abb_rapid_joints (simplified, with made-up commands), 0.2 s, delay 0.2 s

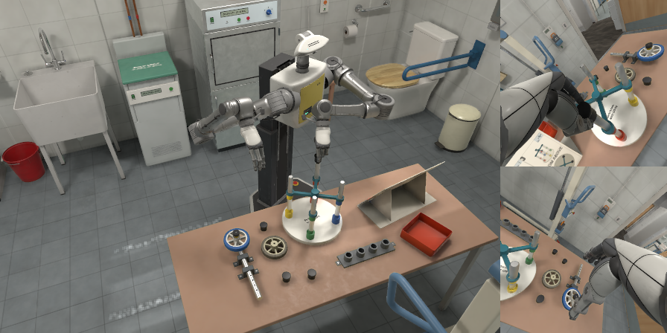R joints -48 63 92 125 -95 99 -157, 228 -572 1163, 5 -3 -100, 87 -50 6, 104, tips 9 -10 133, 25 112 135, 7 113 135, -11 113 131. L joints 86 3 -71 120 45 -90 80, 359 -281 1050, 3 -4 -100, -64 77 -5, 16, tips 14 -26 134, 17 -68 135, 7 -49 68, -11 -47 60. Torso joints 714. Base. Camera 1053 -1496 2207, -51 55 -66, 75 66 -3
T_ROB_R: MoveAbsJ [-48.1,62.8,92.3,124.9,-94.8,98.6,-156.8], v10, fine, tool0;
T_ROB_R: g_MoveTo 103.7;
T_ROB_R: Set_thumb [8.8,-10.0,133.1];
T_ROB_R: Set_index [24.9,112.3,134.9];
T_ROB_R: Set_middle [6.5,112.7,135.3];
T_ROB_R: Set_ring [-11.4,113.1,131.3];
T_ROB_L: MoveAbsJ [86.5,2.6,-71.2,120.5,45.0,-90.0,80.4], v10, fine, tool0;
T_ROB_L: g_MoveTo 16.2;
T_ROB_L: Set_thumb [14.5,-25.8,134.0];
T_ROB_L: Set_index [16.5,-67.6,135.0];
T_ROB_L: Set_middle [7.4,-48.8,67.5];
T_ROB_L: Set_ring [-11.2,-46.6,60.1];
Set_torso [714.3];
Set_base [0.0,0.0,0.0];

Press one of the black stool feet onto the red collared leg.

T_ROB_R: Set_thumb [8.8,-9.9,133.1];
T_ROB_R: Set_index [24.9,112.2,134.9];
T_ROB_R: Set_ring [-11.4,113.1,131.4];
T_ROB_L: MoveAbsJ [85.5,2.6,-72.6,119.9,43.6,-89.1,80.2], v40, fine, tool0;
T_ROB_L: g_MoveTo 1.2;
T_ROB_L: Set_thumb [17.5,-65.8,118.0];
T_ROB_L: Set_index [24.2,-30.5,115.7];
T_ROB_L: Set_middle [7.4,-48.4,67.8];
T_ROB_L: Set_ring [-11.2,-46.0,60.3];
